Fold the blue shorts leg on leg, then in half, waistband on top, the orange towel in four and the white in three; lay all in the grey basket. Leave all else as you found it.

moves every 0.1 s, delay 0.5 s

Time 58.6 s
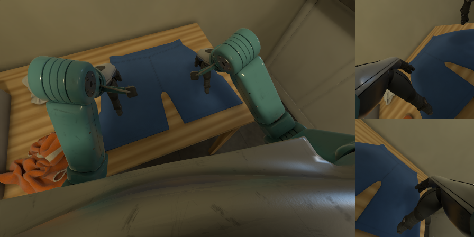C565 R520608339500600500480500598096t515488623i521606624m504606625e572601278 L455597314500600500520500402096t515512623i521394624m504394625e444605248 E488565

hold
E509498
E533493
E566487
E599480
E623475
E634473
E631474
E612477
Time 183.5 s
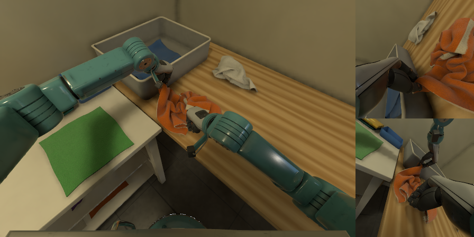C554 R512616321495599513466486593000t514547622i523551625m504547624e582602262 L483611373483598513436500423000t514463626i521448626m505449627e422564299 E500554

R521491497502494501500t500467501i500528501m500528501 L505478495501498495500
R525490496501494501500t501476500m501525499 L507474494501498495500
R526488497501494501500i497513498m502513498 L508471494501498496500
R528487497502494501500i498506498m501507499e535481492 L508468493501498496500
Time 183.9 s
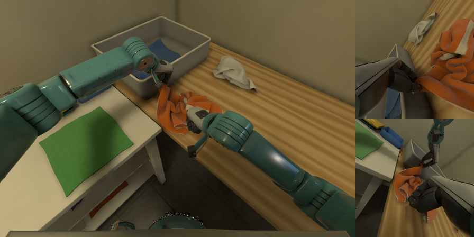C554 R512616321495599513465486593000t514544622i523552626m503549625e582601262 L483610372484598514436501423000t514463626i521448626m505449627e421563299 E500554

R529488497502494501500 L509467492501498495500
R528489498501494501500 L510466492501497495500
R526490499501494501500t501501500m501500499 L510467492501497496500
R525490499501494501500 L510467491502498496500
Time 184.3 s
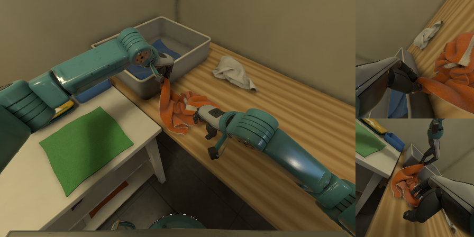C554 R521612320493599515457483589054t514511624i523580627m503581626e593598259 L486601370491598515439506421000t514463626i521448626m505449627e419561299 E500554

R524491500502493501500i499500500 L511467490503498496500e500487503
R523492501502493501500 L512466490503498496500
R524492502501494502500 L514463490503498496500
R525492502501494502500 L515461489503498496500
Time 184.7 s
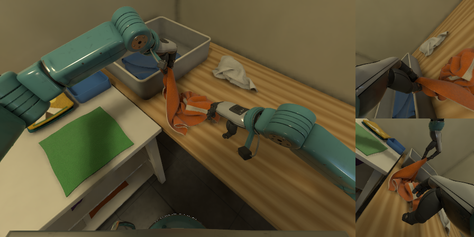C554 R533607319490598517449480584062t515508624i522585626m503585626e607589255 L490587367497599516443512419000t514463626i521448626m505449627e418558300 E500554

R525492503502494502500 L516460487503497496500
R524491503502493502500 L517459487504497496500
R524492503502493501500 L518459487504498496500
R523493503501494501500 L518460487504498496500
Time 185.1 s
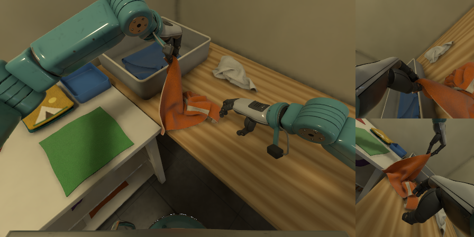C554 R543603319486597518442477578060t515509624i521585626m504585625e619579249 L495572363502598520446518418000t514463626i521448626m505449627e418553302 E500554

R522493504501494502500 L517461487503497496500e514477504
R522493504501494502500 L517462488503497496500
R520494503502493502500 L516464488503498496500
R518495503502493502500 L515466489504498496500
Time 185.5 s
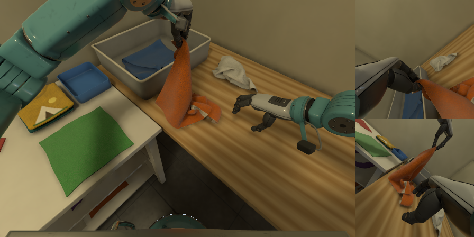C554 R553599320482596519435474571060t515509624i521585626m504585625e627566244 L502555358507596526450526417000t514462626i521448626m505449627e423546304 E500554

R516495503502494501500 L513470490504498496500
R514496503501494501500 L512474491504497496500
R510497503501493502500 L510479492504497496500
R507498502502494502500 L507484495503498496500
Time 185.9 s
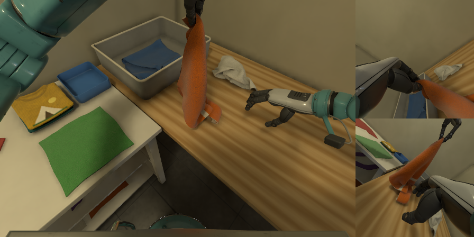C554 R562596322478596519430471565060t515509624i521585626m504585625e632554240 L510539353511595531455532417000t514462626i521448626m505449627e429537305 E500554

L504493497
R501500500500499500500
hold
hold
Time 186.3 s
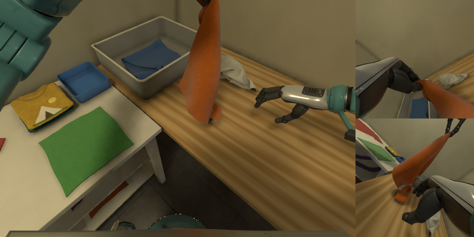C554 R569594323474595519425468557060t515509624i521585626m504585625e633550239 L515526349515592537460540417000t514462626i521448626m505449627e435530306 E500554

hold
hold
hold
hold
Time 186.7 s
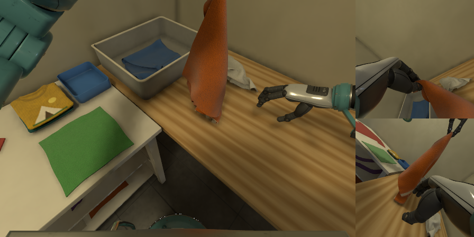C554 R570594324472594519423466553060t515509624i521585626m504585625e632552239 L517523348517591538462542418000t514462626i521448626m505449627e436529306 E500554

hold
hold
hold
hold
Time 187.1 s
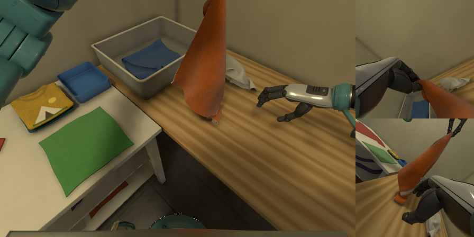C554 R570594324472594519423466553060t515509624i521585626m504585625e632552239 L517523348517591538462542418000t514462626i521448626m505449627e436529306 E500554

hold
hold
hold
hold
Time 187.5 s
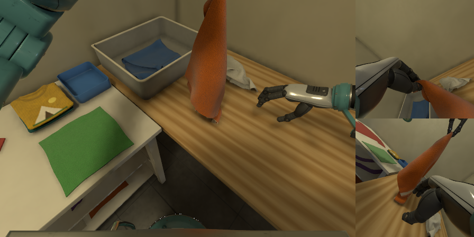C554 R570594324472594519423466553060t515509624i521585626m504585625e632552239 L517524348517591538462542418000t514462626i521448626m505449627e436529306 E500554

hold
hold
hold
hold
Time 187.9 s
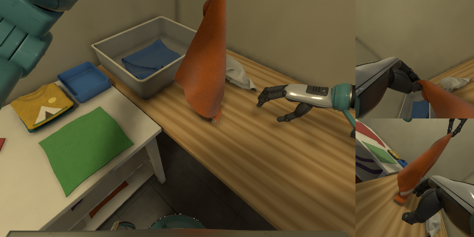C554 R570594324472594519423466553060t515509624i521585626m504585625e632552239 L517524348517591538462542418000t514462626i521448626m505449627e436529306 E500554

hold
hold
hold
hold
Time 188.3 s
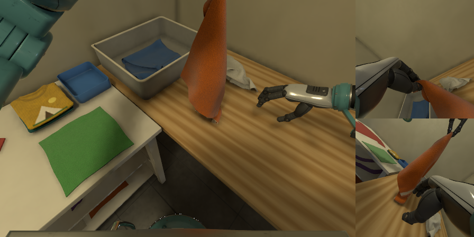C554 R570594324472594519423466553060t515509624i521585626m504585625e632552239 L517524348517591538462542418000t514462626i521448626m505449627e436529306 E500554

hold
hold
hold
hold
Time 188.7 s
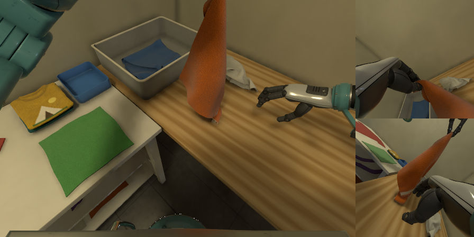C554 R570594324472594519423466553060t515509624i521585626m504585625e632552239 L517524348517591538462542418000t514462626i521448626m505449627e436529306 E500554

hold
hold
hold
hold
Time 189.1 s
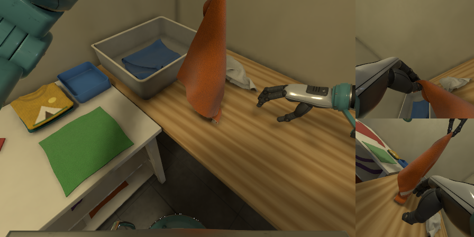C554 R570594324472594519423466553060t515509624i521585626m504585625e632552239 L517524348517591538462542418000t514462626i521448626m505449627e436529306 E500554

hold
hold
hold
hold
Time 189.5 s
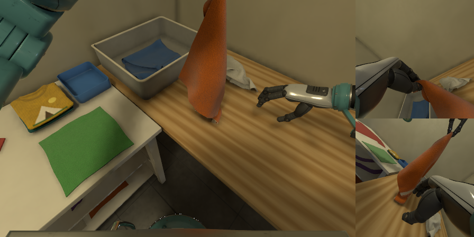C554 R570594324472594519423466553060t515509624i521585626m504585625e632552239 L517524348517591538462542418000t514462626i521448626m505449627e436529306 E500554

hold
hold
hold
hold
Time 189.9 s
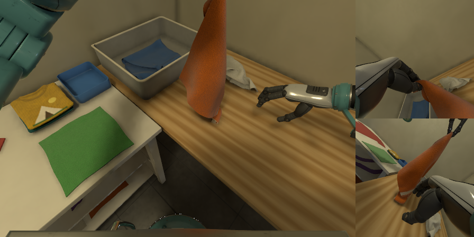C554 R570594324472594519423466553060t515509624i521585626m504585625e632552239 L517524348517591538462542418000t514462626i521448626m505449627e436529306 E500554

hold
hold
hold
hold
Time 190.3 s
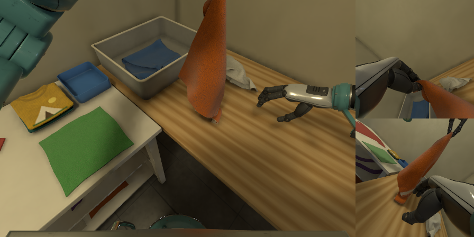C554 R570594324472594519423466553060t515509624i521585626m504585625e632552239 L517524348517591538462542418000t514462626i521448626m505449627e436529306 E500554

hold
hold
hold
hold
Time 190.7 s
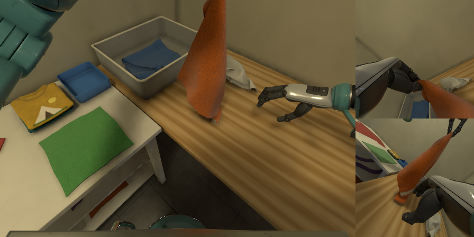C554 R570594324472594519423466553060t515509624i521585626m504585625e632552239 L517524348517591538462542418000t514462626i521448626m505449627e436529306 E500554

hold
hold
hold
hold
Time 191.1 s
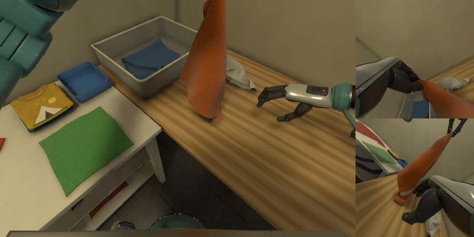C554 R570594324472594519423466553060t515509624i521585626m504585625e632552239 L517524348517591538462542418000t514462626i521448626m505449627e436529306 E500554

hold
hold
hold
hold
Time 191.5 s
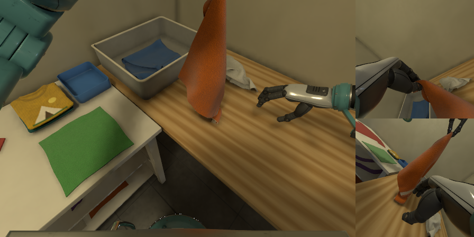C554 R570594324472594519423466553060t515509624i521585626m504585625e632552239 L517524348517591538462542418000t514462626i521448626m505449627e436529306 E500554

hold
hold
hold
hold
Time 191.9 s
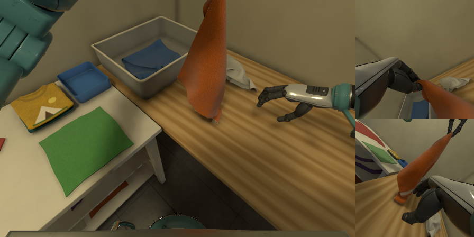C554 R570594324472594519423466553060t515509624i521585626m504585625e632552239 L517524348517591538462542418000t514462626i521448626m505449627e436529306 E500554

hold
R500499500 L500498500
R500495500e500497499 L500495500e501497499
R500489499e498496498 L500489499e503495498
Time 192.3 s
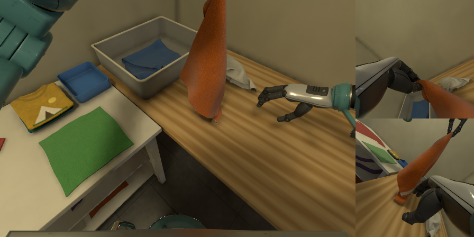C554 R570594324472594519423466553060t515509624i521585626m504585625e632552239 L517524348517591538462542418000t514462626i521448626m505449627e436529306 E500554

R500484499e497496497 L500484498501500500500e505492496
R500480499e496494497 L500480498e505488495
R500476500501500500500e496491498 L500476499e506484494
R500472500e496488498 L500472500e507480494
R500474500e496487499 L500473500e506479494
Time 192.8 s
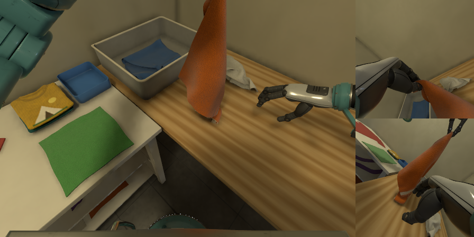C554 R570593324472594519423466553060t515509624i521585626m504585625e632552239 L517523348517591538462542418000t514462626i521448626m505449627e436529305 E500554

R501475500e496486500 L500475500e504480494
R500478500e496487500 L500477500e503481495
R500479500e497487500 L500479500e503482495
R500481500e497487500 L500481500e502484496
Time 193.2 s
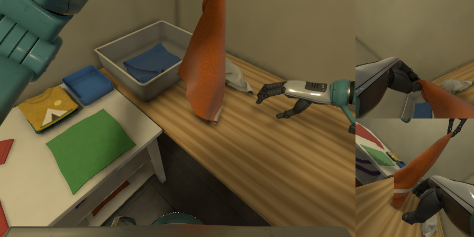C554 R570593327472594520423465553060t515509624i521585626m504585625e631557241 L516523350517590539462543418000t514462626i521448626m505449627e439531307 E500554

R500481500e497487500 L500482500e502484496
R500482500e497487500 L500481500e502483496
R500482500e497486500 L500481500e503484496
R500480500e497485500 L500480501e503483496
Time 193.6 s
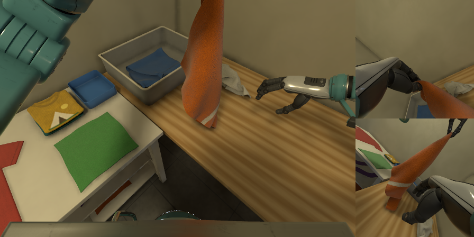C554 R570592330472594520423465553060t515509624i521585626m504585625e629561244 L517521353517590539462543418000t514462626i521448626m505449627e441533307 E500554

R500480500e497485500 L500481501e503482496
R500480500e497485500 L500481500e503482496
R500480500e497485500 L500480500e503482496
R500481500e497484501 L500480500e503482496
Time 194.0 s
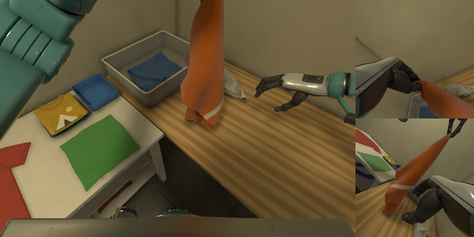C554 R570592332472594520423465553060t515509624i521585626m504585625e628564246 L517521356517590539462543418000t514462626i521448626m505449627e442533308 E500554

R500481500e497484501 L500480500e503483497
R500481500e497485501 L500481500e504483497
R500481501e497485501 L500481501e504484497
R500481500499500500500e496485501 L499481501e504484497
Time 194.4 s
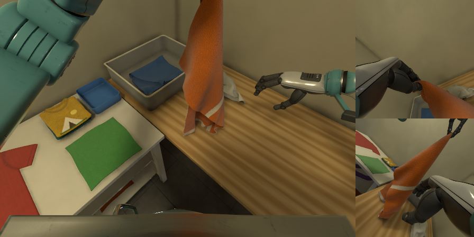C554 R570592334472594520423465553060t515509624i521585626m504585625e627565248 L517522358517590539462543418000t514462626i521448626m505449627e443534308 E500554

R500483500e496485500 L499483500e503485497
R500487500e496488499 L500487500e503489497
R500494500e497495499 L500493500e505496498
Re498500500
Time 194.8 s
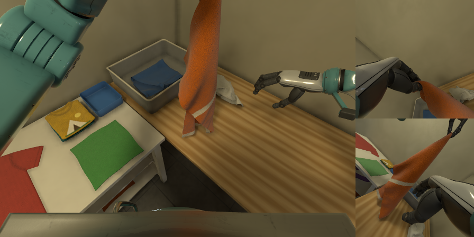C554 R570592336472594520423465553060t515509624i521585626m504585625e626568249 L517522360517590539462543418000t514462626i521448626m505449627e444536309 E500554

hold
hold
hold
hold
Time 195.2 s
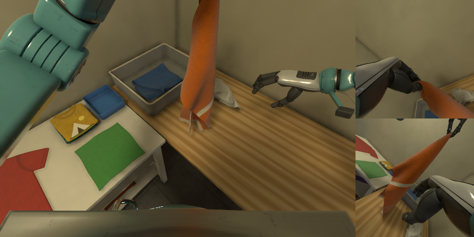C554 R570594337472594519423466553060t515509624i521585626m504585625e624571251 L516524362517590539462543418000t514462626i521448626m505449627e446539309 E500554

hold
hold
hold
hold
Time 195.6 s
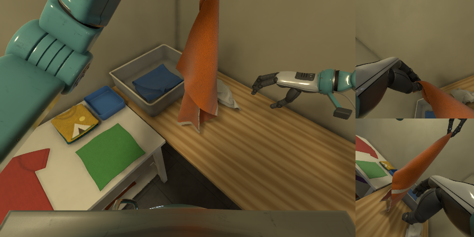C554 R570595338472594519423466553060t515509624i521585626m504585625e623572251 L516524362517590539462543418000t514462626i521448626m505449627e446540309 E500554

B500500499
B500499493
L500499500499500500500 B499498482
B498496470
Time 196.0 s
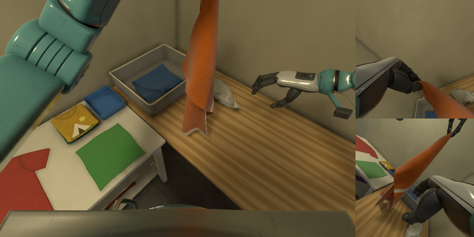C554 R570594338472594519423466553060t515509624i521585626m504585625e623572251 L516524362517590539462543418000t514462626i521448626m505449627e446540309 E500554

L502499499 B496495459
B495494449
B495493441
B495493435
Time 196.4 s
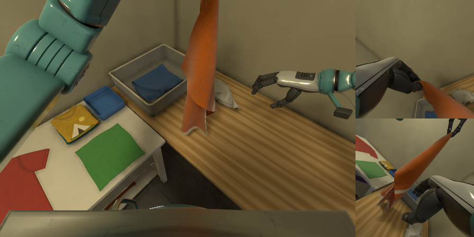C554 R570594338472594519423466553060t515509624i521585626m504585625e624572251 L516524362518590539462543418000t514462626i521448626m505449627e447540309 E500554

R500500500 B494492429
B493491425
B493491423
B493491423
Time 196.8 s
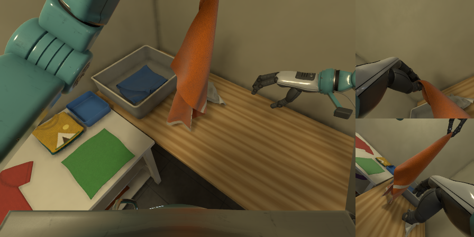C554 R570594338472594519423466553060t515509624i521585626m504585625e625572248 L516524362517591538462542418000t514462626i521448626m505449627e449540310 E500554

B494492425
B494492429
B494492434
B495493440
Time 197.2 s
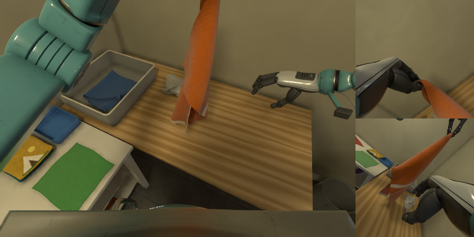C554 R570594338472594519423466553060t515509624i521585626m504585625e624572251 L516524362517591538462542417000t514462626i521448626m505449627e447540308 E500554

B496494448
B496495458
B497496469
B498498479
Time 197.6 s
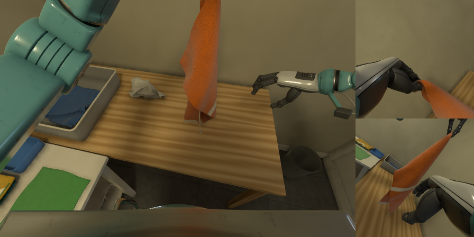C554 R570594338472594519423466553060t515509624i521585626m504585625e624572251 L516524362517591538462542417000t515462626i521448626m505449627e447540309 E500554

B499499490
hold
hold
L500500500
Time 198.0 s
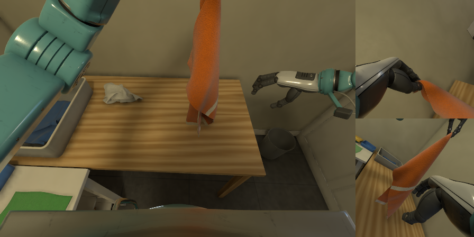C554 R570594338472594519423466553060t515509624i521585626m504585625e623572251 L516524362517591538462542417000t515462626i521448626m505449627e446540309 E500554

hold
hold
hold
hold
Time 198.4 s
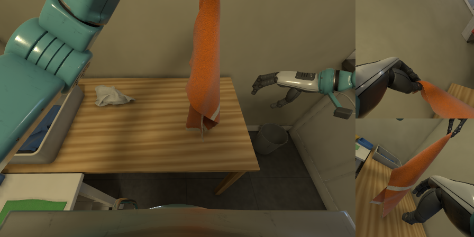C554 R570594338472594519423466553060t515509624i521585626m504585625e623572251 L516524362517591538462542418000t515462626i521448626m505449627e447540309 E500554

hold
hold
hold
hold
